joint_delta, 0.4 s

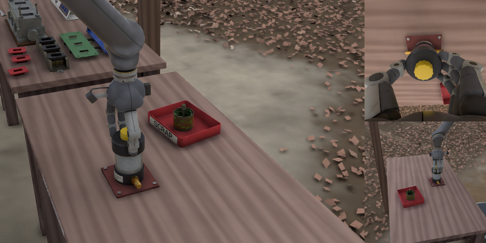R joints 18 43 18 98 -31 48 -86, 628 -49 139, 0 0 -100, 14 99 0, 83, tips 0 -57 176, 30 39 178, 0 49 178, -30 40 178. Torso joints 865. Base. Camera 236 -1062 821, 42 76 -50, 88 -47 3

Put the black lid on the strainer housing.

R418493391494615487902485t500533495i500486497m500477497r500481496
